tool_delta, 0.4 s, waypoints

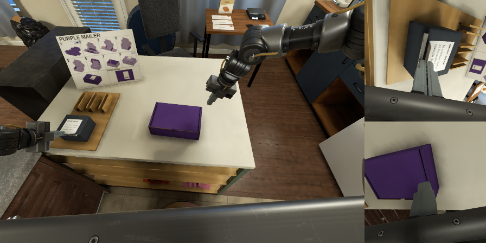R 124 500 458, -31 95 4, 94 31 -13, 0. L -533 567 333, 5 80 60, 6 -60 80, 0. Base. Camera 680, 0 82 57, 100 0 0

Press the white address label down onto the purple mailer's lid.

R500500500500500500501 L487580475500500500501 B500500500
